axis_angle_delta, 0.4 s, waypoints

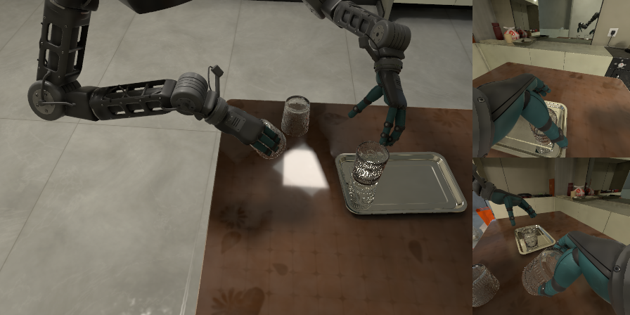R 408 -50 892, -1 57 -82, 99 12 7, 66, tips 15 3 125, 21 85 125, 4 83 125, -12 79 122. L 572 143 923, -9 -55 -83, -98 21 -4, 96, tips 15 11 123, 21 -105 124, 4 -105 125, -13 -106 122. Base. Camera 950 -602 1623, -53 45 -72, 65 76 0

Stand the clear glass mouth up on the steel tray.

right position: 3.0 1.6 3.7; rotation: 0.98 0.07 -0.17 25.7; gripper: 5.2; thumb: 0.1 2.8 -0.2; index: -0.1 -1.8 -0.2; middle: 0.1 -1.0 -0.2; ring: 0.0 0.0 0.0
left position: -4.3 -1.8 2.1; rotation: -0.98 0.20 0.09 26.0; thumb: 0.0 0.0 0.0; middle: 0.0 0.0 0.0
base: 0.0 0.0 0.0
